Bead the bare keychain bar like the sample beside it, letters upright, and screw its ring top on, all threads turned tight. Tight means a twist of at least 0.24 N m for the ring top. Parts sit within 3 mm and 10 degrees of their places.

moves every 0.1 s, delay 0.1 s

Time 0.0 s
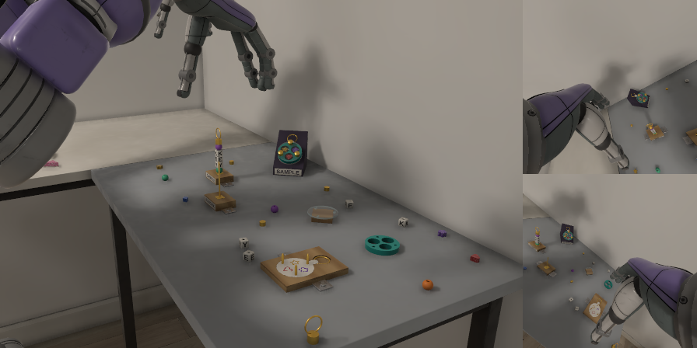C520 R487533423500600500581500559096t515488623i521606624m504606625r487607622e447526350 L459523532500600500419500441096t515512623i521394624m504394625r487393622e377506549

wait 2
Li501500500r500511501
Li502500500m501500500r500542494
Li502500500m502500500r502564467
Lr503552448
Lr503525455
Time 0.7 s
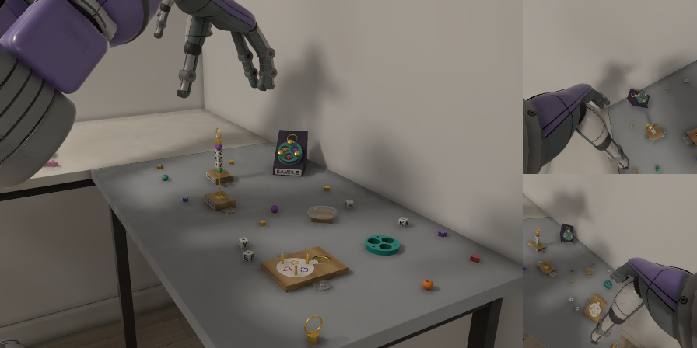C520 R487533423500600500581500559096t515488623i521606624m504606625r487607622e447526350 L459523532500600500419500441096t515512623i523395624m505394625r488436614e377506549

Li501500500r501504475
hold
Lr500499496
Rm500498500
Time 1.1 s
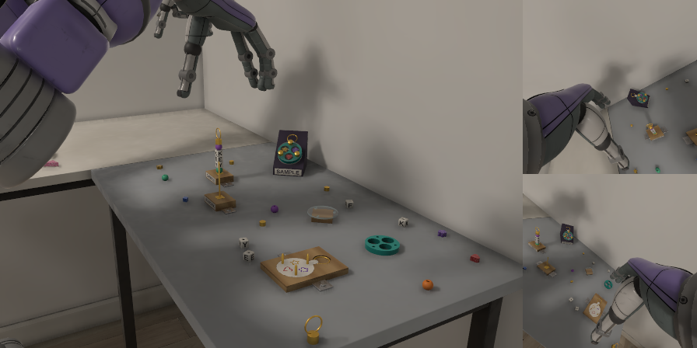C520 R487533423500600500581500559096t515488623i521606624m504606625r487607622e447526350 L459523532500600500419500441096t515512623i524395624m506394625r490460568e377506549

Ri498500500m500481499r500489501
Ri496500500m500456485r500458494
Ri495500500m502444462r502436467
Rm502458456r503448447
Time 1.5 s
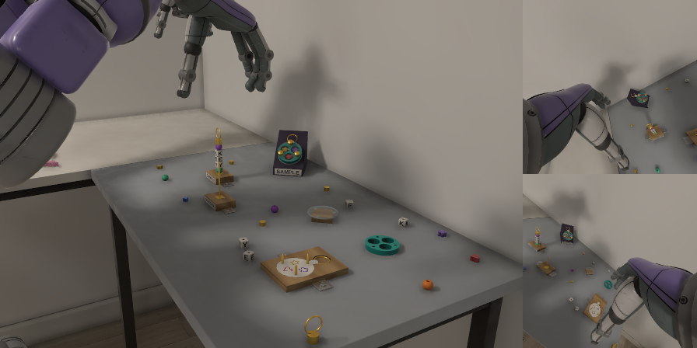C520 R487533423500600500581500559086t515488623i518605624m504574618r487579621e447526350 L459523532500600500419500441096t515512623i524395624m506394625r490459566e377506549

Ri498500500m502481468r502476456
Rr501496478
Rm500499493r500499493
Rm500500495r500500495
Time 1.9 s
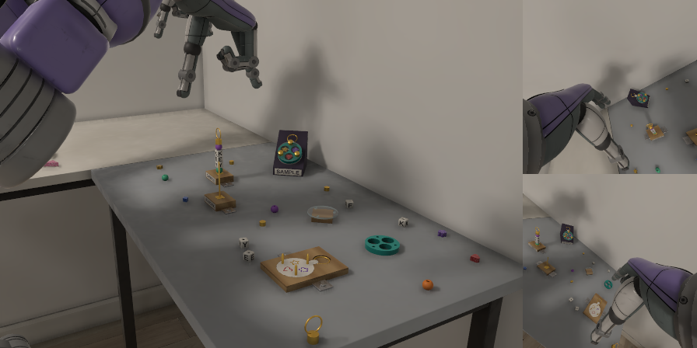C520 R487533423500600500581500559071t515488623i516605624m506543579r490540571e447526350 L459523532500600500419500441096t515512623i524395624m506394625r490459566e377506549

B505498494
Rr500501498 B517493481
B531487465
B539484456
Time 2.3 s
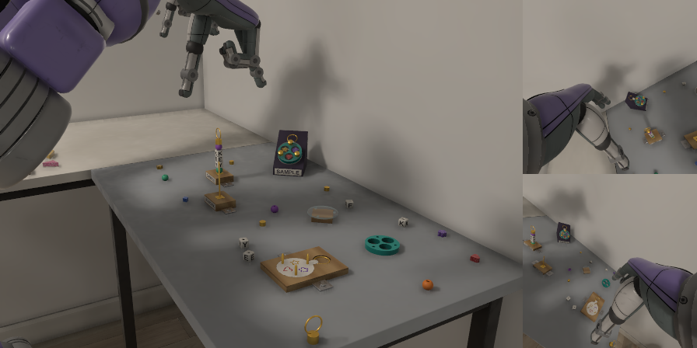C520 R490532419500600500583500556072t515488623i516605624m506544574r490540566e448526349 L466523529501600500417500444096t515512623i524395624m506394625r490459566e382506549

B537485459
B526490471
hold
hold
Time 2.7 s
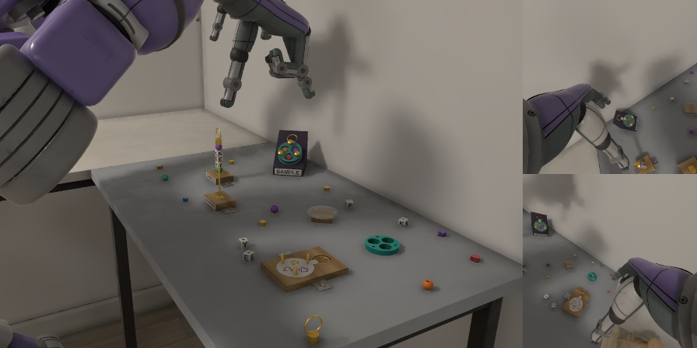C520 R504533409499600500588501547072t515488623i516605624m506544574r490540566e453527342 L491524520499600500412499453096t515512623i524395624m506394625r490459566e410506548

hold
hold
hold
hold
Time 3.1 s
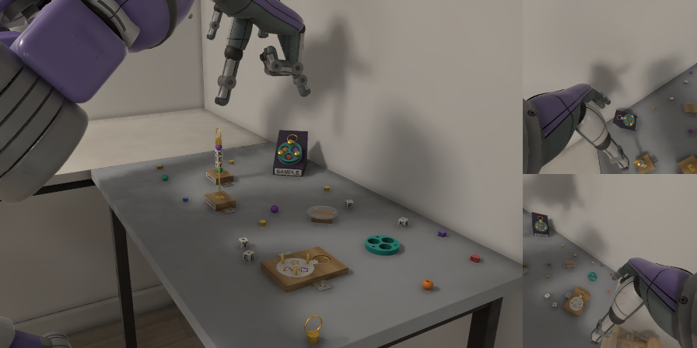C520 R502533409500600500588500547072t515488623i516605624m506544574r490540566e453526342 L489523521500600500412500453096t515512623i524395624m506394625r490459566e410506548

hold
hold
hold
R501501500
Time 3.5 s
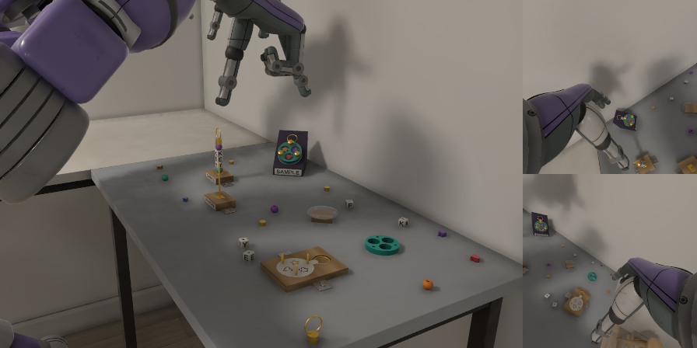C520 R502533409500600500588500547072t515488623i516605624m506544574r490540566e453526342 L489523521500600500412500453096t515512623i524395624m506394625r490459566e410506548

R501503500
R501505500500499500500
R502507500e498503498
R502508500501498501500e497502498
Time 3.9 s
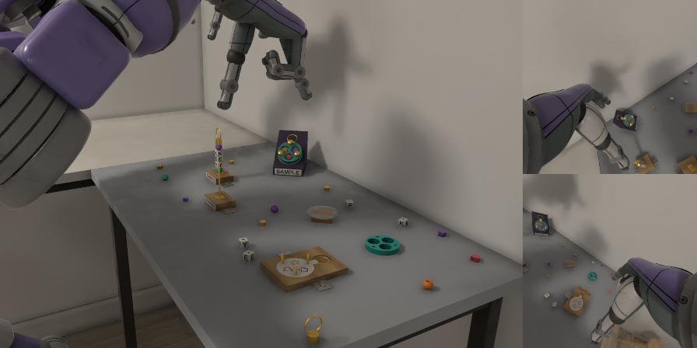C520 R503534409500600500588500548072t515488623i516605624m506544574r490540566e453527342 L489523521500600500412500453096t515512623i524395624m506394625r490459566e410506548

R502508501501497500500e498505498
R502511502501497500500e500508499
R503512503500497501500e500508498
R503513504500496501500e501507499
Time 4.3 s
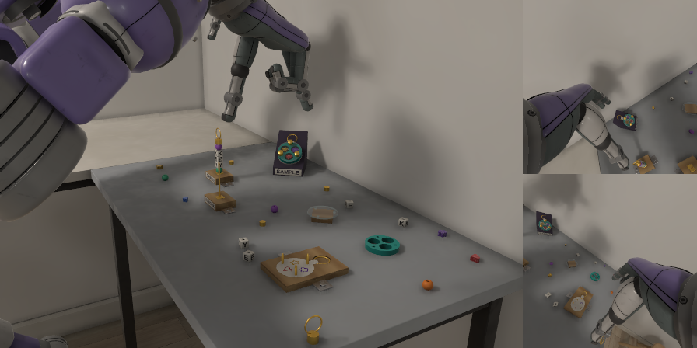C520 R504538410499600501586500551072t515488623i516605624m506544574r490540566e452529341 L489523521500600500412500453096t515512623i524395624m506394625r490459566e410506548

R502515506501496501500e502508500
R502514508501495500500e502509499
R502515509501494500500e504507501
R501514511501494500500e505506502
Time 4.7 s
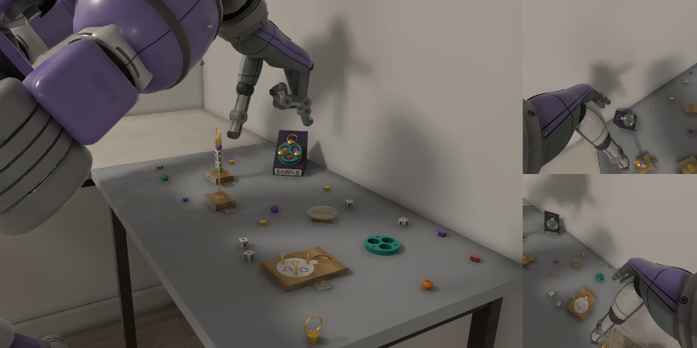C520 R505544412498600502582500557072t515488623i516605624m506544574r490540566e453533341 L489523521500600500412500453096t515512623i524395624m506394625r490459566e410506548

R501514513501493500500e505507503
R500514513500493500500e504507503
R500514514500493500500e505505503 Le500499499
R499512514500493500500e505504504
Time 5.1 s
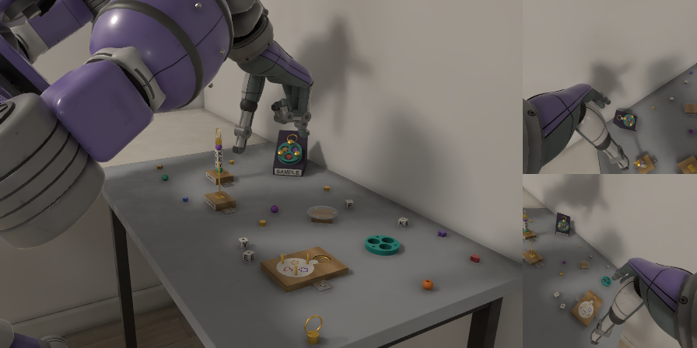C520 R505550417498600502576500565072t515488623i516605624m506544574r490540566e455536342 L489523521500600500412500453096t515512623i524395624m506394625r490459566e410505548

R499510514500493499500
R498512513499494499500e505501504 Le500500499
R499510512499494499500e504498503 Le500501499
R499507511500494499500e505499503
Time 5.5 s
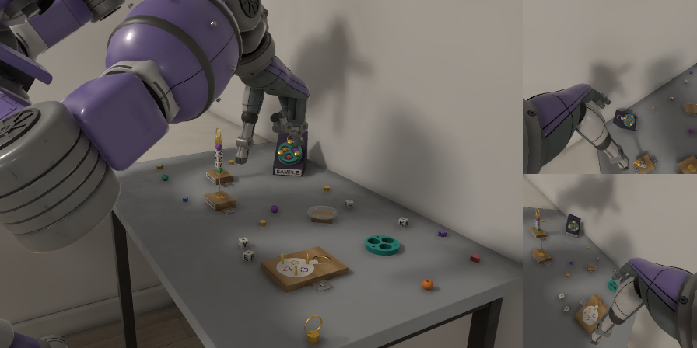C520 R505555423499600501570500572072t515488623i516605624m506544574r490540566e457537344 L489523521500600500412500453096t515512623i524395624m506394625r490459566e410505548

R498507510500495499500e505500503
R498507508499496499500e503499502 Le500499499
R499505506499497499500e503498502
R499503505500497500500e503499501
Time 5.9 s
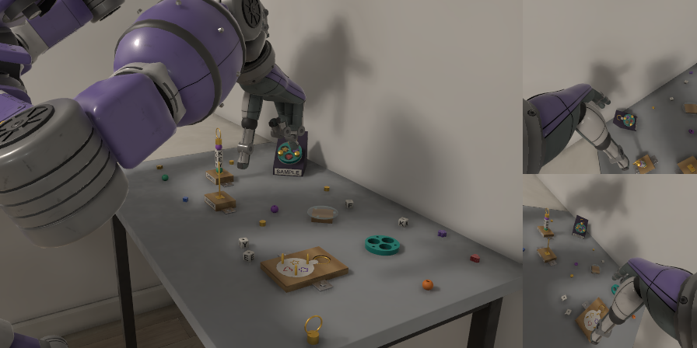C520 R504558427500600500564500577072t515488623i516605624m506544574r490540566e459537345 L489523521500600500412500453096t515512623i524395624m506394625r490459566e410505548

R499502503500498500500e502500501
R500501501e501500500
Re501500500
hold
hold
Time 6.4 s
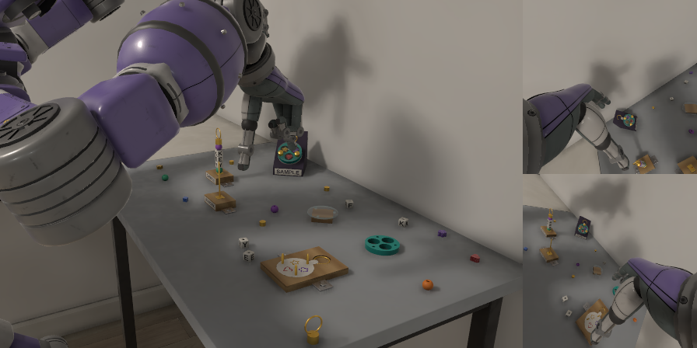C520 R504559428500600500562500578072t515488623i516605624m506544574r490540566e460537346 L489523521500600500412500453096t515512623i524395624m506394625r490459566e410505548

Rt500505501i500495501 L493510501500504500500t500495501i500509501m500506500
Rt500511501i499489501 L485520502500508500500t500489501i500514501m500511500
Rt500511501i500489501 L477531504500512500500t500489501i500514501m500512500
Rt500513500i500487500 L472537504500514500500t500487500i500511500m500512500
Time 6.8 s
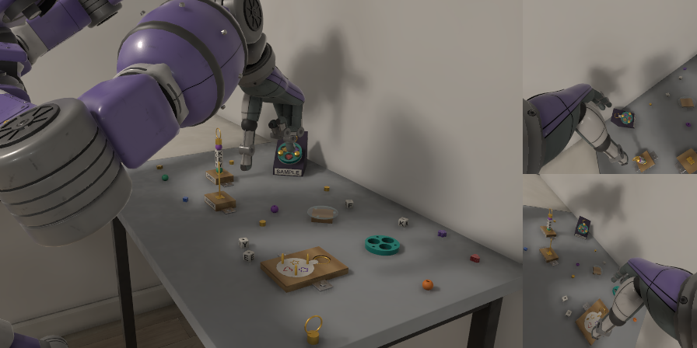C520 R504559428500600500563500578060t515495624i515597625m506544574r490540566e460537346 L485529521500600500409500459086t515505624i524406626m506402625r490459566e407508552

Rt500512500i500487500 L469542505500516500500t500488500i500511500m500512500
Rt500513500i500487500 L468542505500517501500t500487500i500511500m500512500
Rt500513500i500487500 L468543505499517501500t500487500i500511500m500512500
Rt500512500i500493500 L468543504499516501500t500488500i500512500m500512500
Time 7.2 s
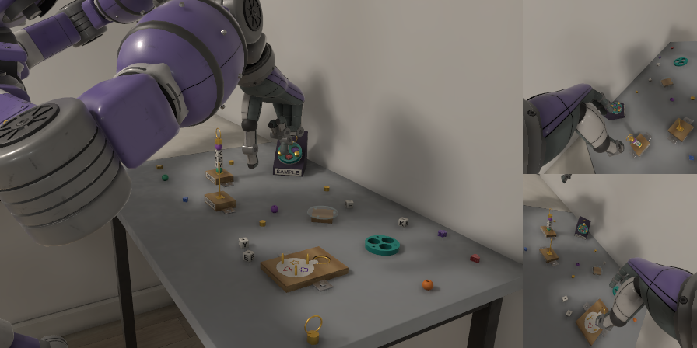C520 R504559428500600500563500578037t515510624i515582625m506544574r490540566e460537346 L472546523500600501402500482057t515490624i524419626m506416625r490459566e394520563

Rt500509500i500495500 L468543504500516500500t500490500i500505500m500512500e458524514
Rt500502500i500496500 L469542504500516500500t500492500i500506500m500505500
Rt500502500 L469542505499516501500t500498500m500504500
Rt500502500i500496500 L470542505499516501500t500497500
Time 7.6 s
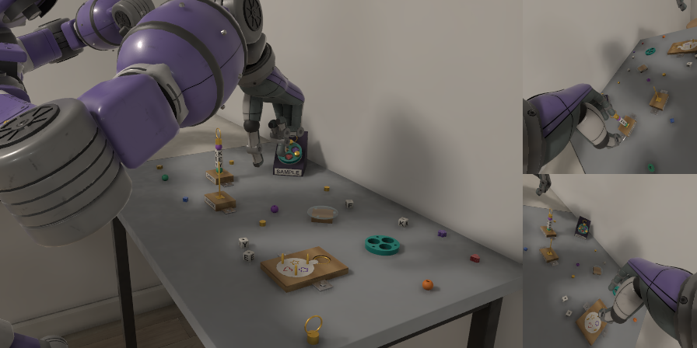C520 R504559428500600500563500578024t515519624i515574625m506544574r490540566e460537346 L459564525501600500400501505035t515478624i524428626m506428625r490459566e377532570

Rt501512498i501488498m500500497r500500497 L472544504500516500500t500496499i499503499m500504499r500500499
Rt500502500i500498500m501500500r500500499 L476546503500516500500t500499500i500500499m500501500r500501500
Rt499498500i499503500m500500501r500500501 L482547502500516500500
Rt499494501r500500502 L487546502500515500500t500501500i500499500
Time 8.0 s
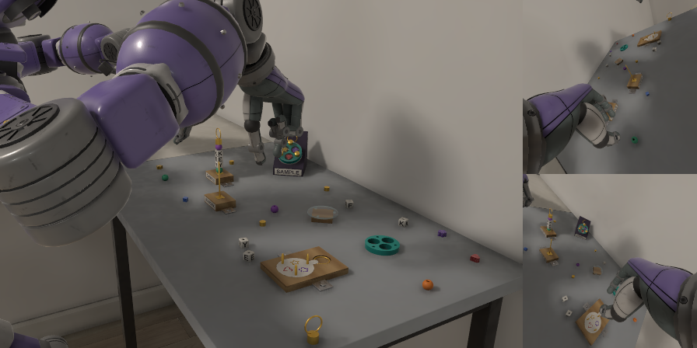C520 R504559428500600500563500578015t516525624i516568625m506543573r490540565e460537346 L448583527501600500404501529030t515476624i524431625m506431625r490460566e361540570

Rr500500501 L493535502500509500500
Rt500499500 L497524501i500500501r500499500
L500513500500501501500
hold
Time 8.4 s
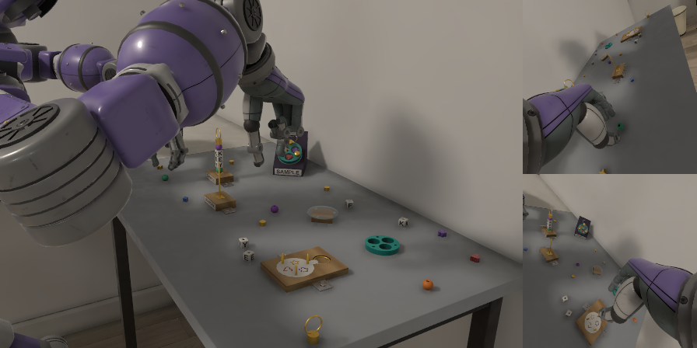C520 R504559428500600500563500578022t515521624i515573625m506543574r490540566e460537346 L445596527501600500408501539031t515476624i524430625m506430625r490460566e356545570

L500500500500500500500
L500500500
hold
hold
L501507497t500496501i500506500m500505500
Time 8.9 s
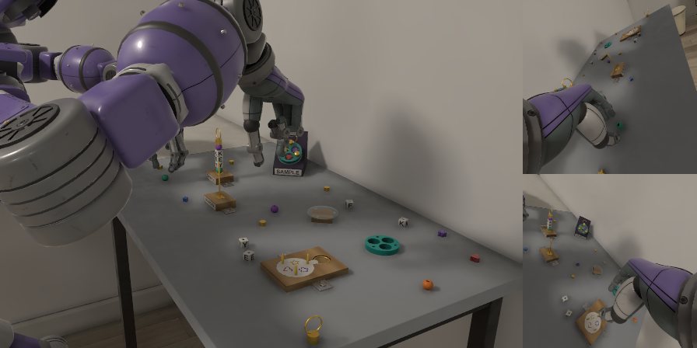C520 R504559428500600500563500578022t515521624i515573625m506543574r490540566e460537346 L445597527500600500408500539031t515476624i524430626m506430625r490459566e356545570

L501513495e506501500
L501515495t500496500i500506500m500505500
L501512497t500494500i500507500m500505500
L500507499t500494500i500506500m500505500
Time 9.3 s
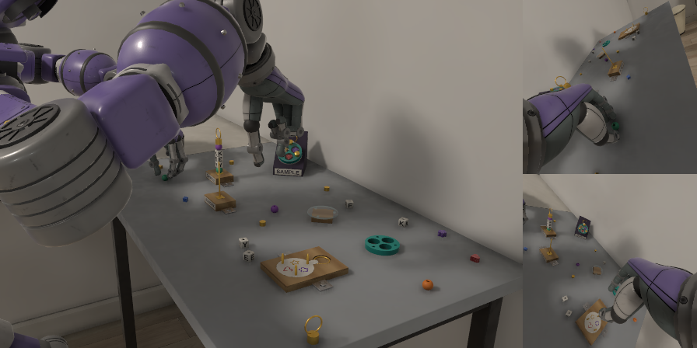C520 R504559428500600500563500578022t515521624i515573625m506543574r490540566e460537346 L446601526500600500408500539023t515473625i524436626m506435625r490459566e358546570

Li500507500m500505500
Lt500494500i500507500m500505500
Lt500493499i500507499m500505500
Lt500492499i500506499m500505500
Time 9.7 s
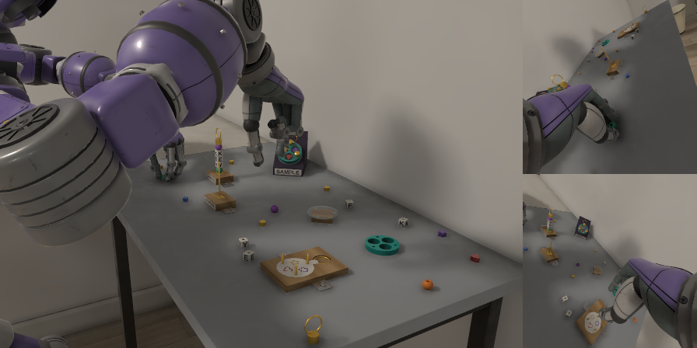C520 R504559428500600500563500578022t515521624i515573625m506543574r490540566e460537346 L445602526500600500408500539013t515470625i524444626m506441625r490459566e358546570

Lt500496499i500502499m500505500
Lm501505500
Lt500493498i499503499m500501499
Lt501488497i498505499m500502498r500500498
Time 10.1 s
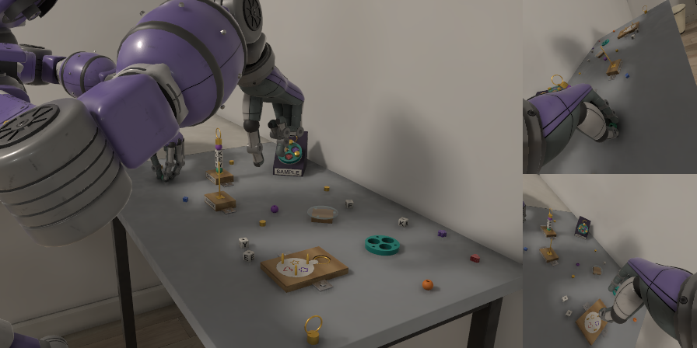C520 R504559428500600500563500578022t515521624i515573625m506543574r490540566e460537346 L446602525500600500408500539007t515468625i525447626m506446626r490459566e358546570

Lt501487496i498506498r500500497
L500501500m500504498
L501493500r500500497
L502482498500499500500r500500497
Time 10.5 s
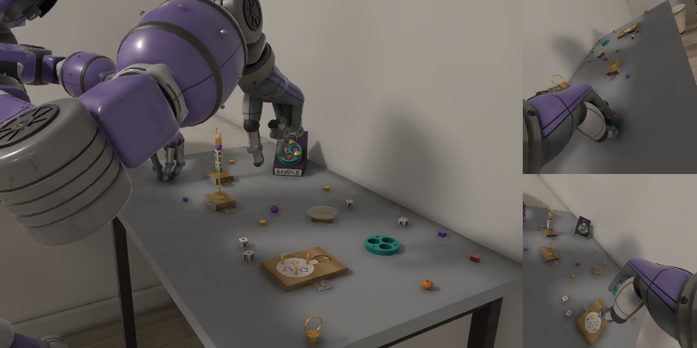C520 R504559428500600500563500578022t515521624i515573625m506543574r490540566e460537346 L446602525500600500408500539005t515466625i524447626m506445625r490459564e358546570

L507471493500495500500
L513468487500491500500r500500497
L520472480500486500500
L524479476500484500500r500499497
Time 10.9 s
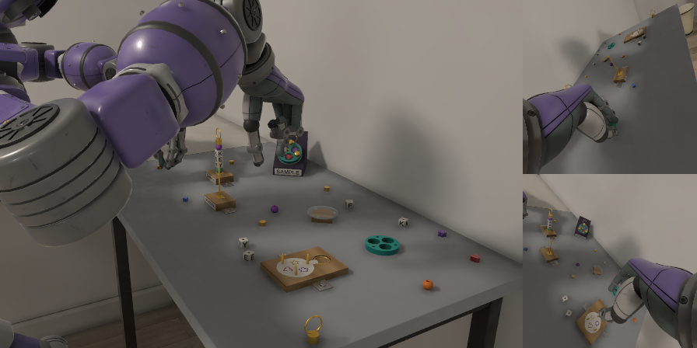C520 R504559428500600500563500578022t515521624i515573625m506543574r490540566e460537346 L448592523500600500406500533005t515466624i524447626m506445625r490459561e362544570

L527483473500483500500e550495498
L527485473500482500500e553493494
L527485472500482500500t502490498r499499498e557493488
L527486473500483500500e555493484
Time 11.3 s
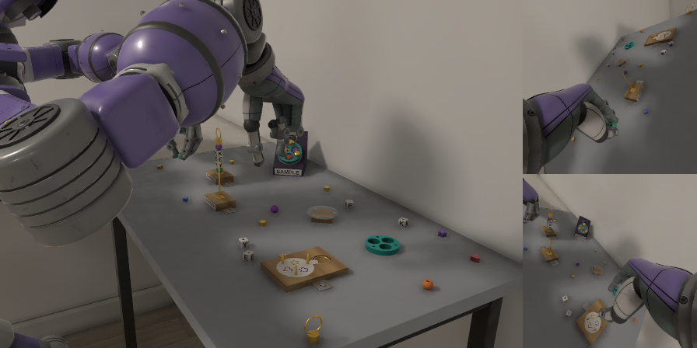C520 R504559428500600500563500578022t515521624i515573625m506543574r490540566e460537346 L459585512500600500400500509005t515466624i524447626m506445625r490458558e382542569

L527486473500483500500e555491478
L527486473500483500500e553489474
L527487472500483499500e549489472
L525489473500484499500
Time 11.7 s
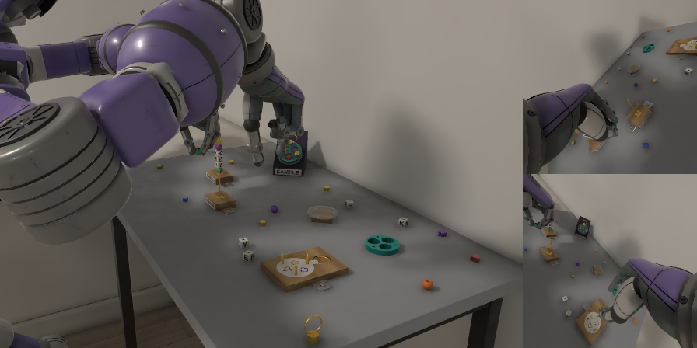C520 R504559428500600500563500578022t515521624i515573625m506543574r490540566e460537346 L470579500499600500401499484005t515466625i524447626m506445625r489458556e405538560

L518495481500488500500
L512500488500493500500
L506502495
L502501498500499499500
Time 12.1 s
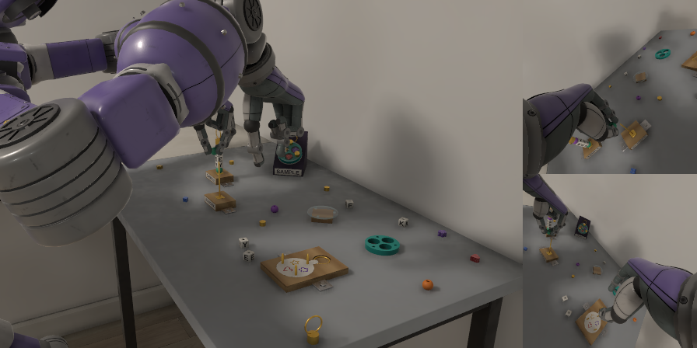C520 R504559428500600500563500578022t515521624i515573625m506543574r490540566e460537346 L478576492500600500406500467005t515466625i524447626m506445625r489458556e419536550

hold
hold
L500501500
hold
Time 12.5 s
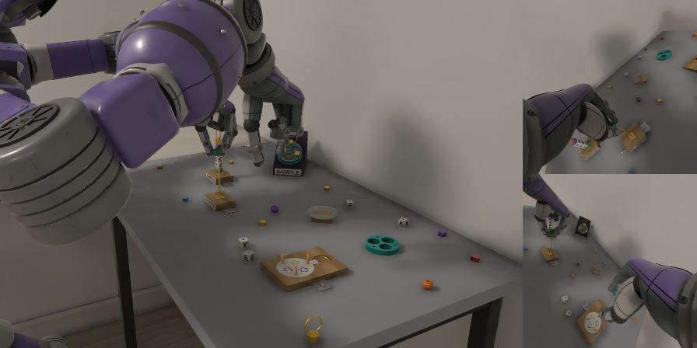C520 R504559428500600500563500578022t515521624i515573625m506543574r490540566e460537346 L479576491501600500406500466005t515466625i524447626m506445625r489458556e420536550

hold
hold
L502503499
L504506498500500501500
L503506498
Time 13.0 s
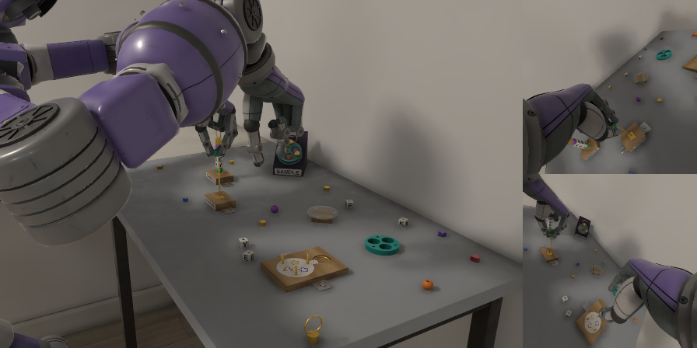C520 R504559428500600500563500578022t515521624i515573625m506543574r490540566e460537346 L479577491501600500406500466005t515466625i524447626m506445625r489458556e420536549

L502505498
L500506499
L500507500
L500508501
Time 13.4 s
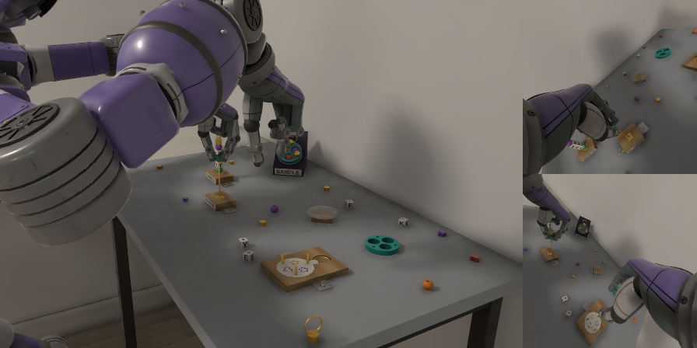C520 R504559428500600500563500578022t515521624i515573625m506543574r490540566e460537346 L480579490500600500406500466005t515466625i524447626m506445625r489458556e421538549

L500510500
L500515500
L500520500
L500523500e499510501
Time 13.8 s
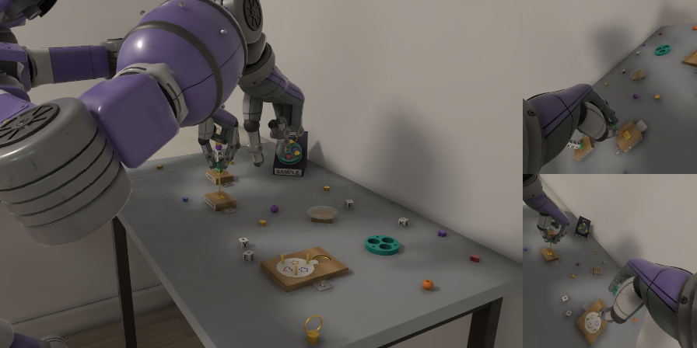C520 R504559428500600500563500578022t515521624i515573625m506543574r490540566e460537346 L480584490500600500406500466005t515466625i524447626m506445625r489458556e420541549

L500523500e500509499
L500523500
L500522500
L500515500
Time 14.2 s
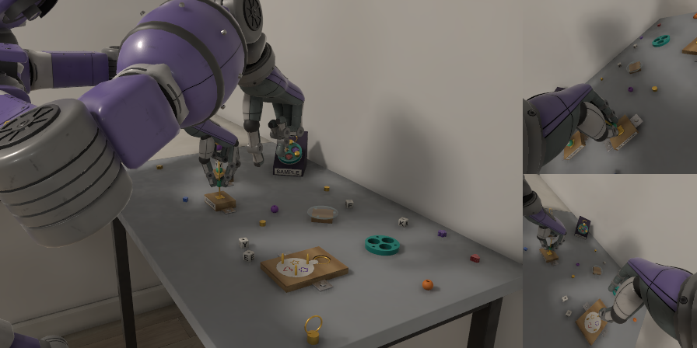C520 R504559428500600500563500578022t515521624i515573625m506543574r490540566e460537346 L480594490499600500406499466005t515466625i524447626m506445625r489458556e420545549

L500508500
hold
hold
hold
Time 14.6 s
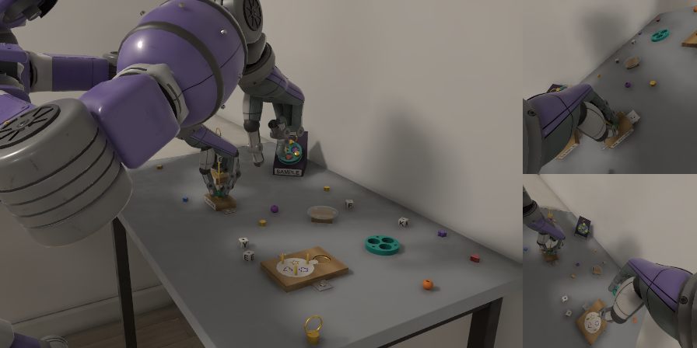C520 R504559428500600500563500578022t515521624i515573625m506543574r490540566e460537346 L480598490500600500406499466005t515466625i524447626m506445625r489458556e420548549

R497507504501494501500 L500500500t501495499i499503499m500502499
R495514509501487502500 Lt500499500i500501500m500501500
R494518512501483503500 L500500500t500501500i500499500m500499500
R494518513502483503500 L500496500t500501500i500498500m500498500
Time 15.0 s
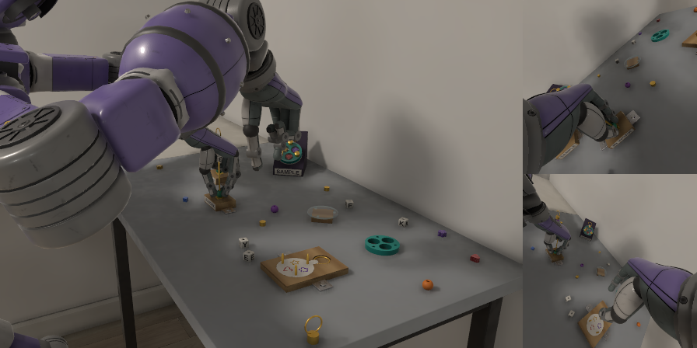C520 R503561430499600501556500583022t515521624i515573625m506543574r490540566e460538346 L480598490500600500406500466007t515467625i524446626m507445626r489458556e420548549

R494518513502483503500 L500486500t500502500i500497500m500497500
R494519512501483503500e508502506 L500473500t500503500i500497500m500497500
R494519512501483503500e508503506 L499460501t500507499i500489500m500492500r500501504
R494519512501483503500e510504509 L498452503500501500500t500509499i499487499m500488500r500501505
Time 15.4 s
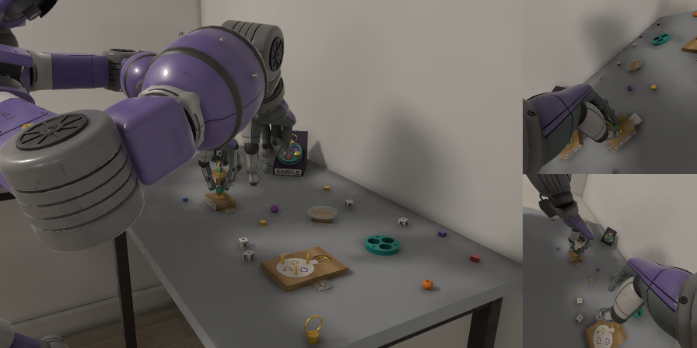C520 R500569435494600502533500594022t515521624i515573625m506543574r490540566e463539348 L480592490500600500406500466012t515469626i524443626m507442626r489458556e420545549

R494520511501482503500 L491452512500502500500t500506499r501501505
R495520510501483503500 L484458522500504500500r501501505
R495521510500483503500 L476470533500505500500i500498500r500501505e462484528
R495521509500483503500 L471480539500506500500r500501504
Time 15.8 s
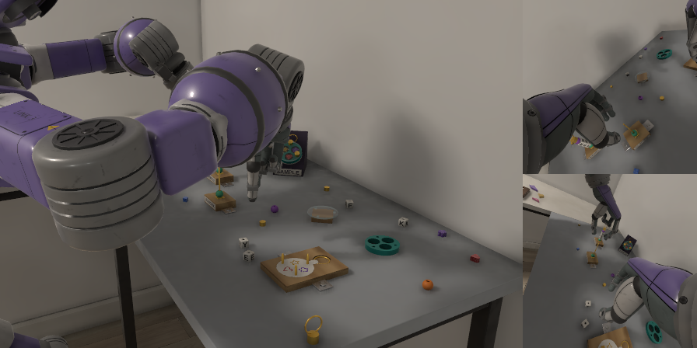C520 R498577440489599501508500600022t515521624i515573625m506543574r490540566e467542352 L477573495500600500405500469031t515477624i523431625m507430626r490459562e415535553

R496521508499483503500 L469486542500505501500
R497522506499483503500 L469487542500505501500
R498523505499483503500 L469487543500506501500t500499500
R499523504499485503500 L469487543500506500500
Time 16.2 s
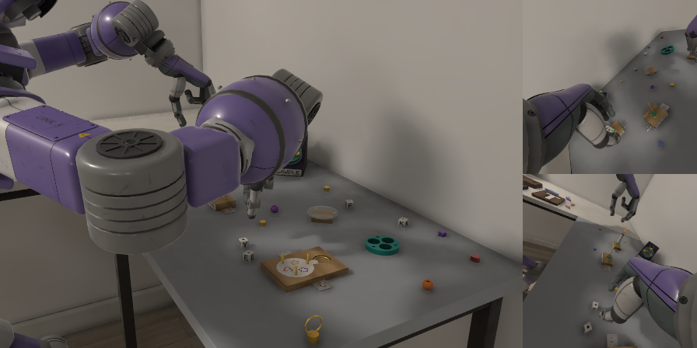C520 R496586443485599497483500599022t515521624i515573625m506543574r490540566e473546359 L464566512500600500403500476032t515477624i524430625m507430626r490460566e394533565

R499520503500491502500 L469487542500505500500e441500510
R500518501 L469487542500505501500e441499506
R500510499500499500500 L470487541500505501500e446500501
R500505499 L471488540500505500500e450501498
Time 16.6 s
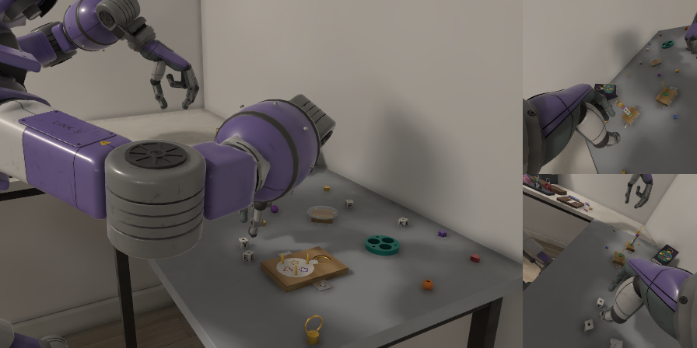C520 R496595444482598495469499595022t515521624i515573625m506543574r490540566e475550363 L451560530500600500401500485031t515476624i524430625m507430626r490460566e369534570

L477490532500504500500
L485493521
L493497510
hold
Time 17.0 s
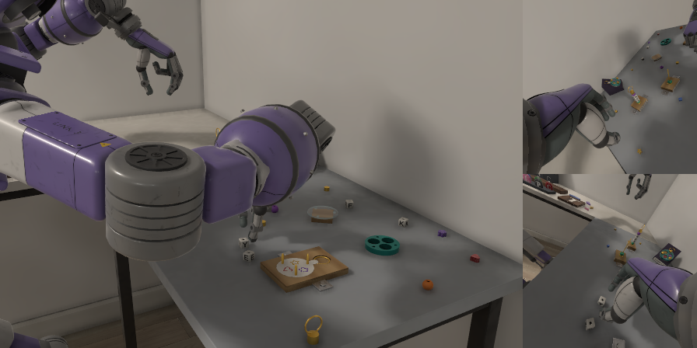C520 R495596444482598495468499595022t515521624i515573625m506543574r490540566e475550363 L442556544500600499401500490031t515476624i524430625m507430626r490460566e353534569

hold
hold
R498507502500500499500t500505500i500496500 L500500500500501500500
R495513504
R495515503
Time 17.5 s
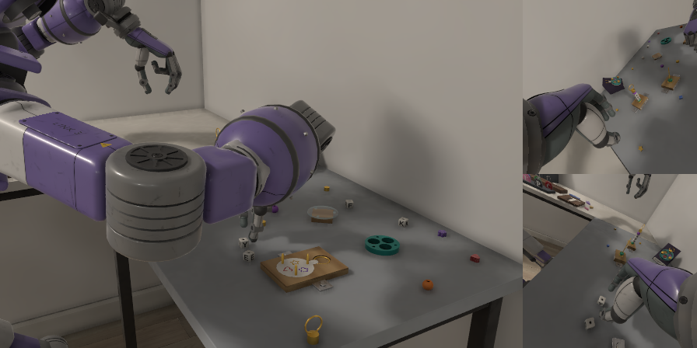C520 R495597444483598495468500595021t515522624i515573625m506543574r490540566e475551363 L441556545500600500400500491031t515476624i524430625m507430626r490460566e352534569

R497512502499500500500t500504500i500496500
R499507501t500504500i500496500
R499503501i500496500e500497499
Rt500504500i500496500
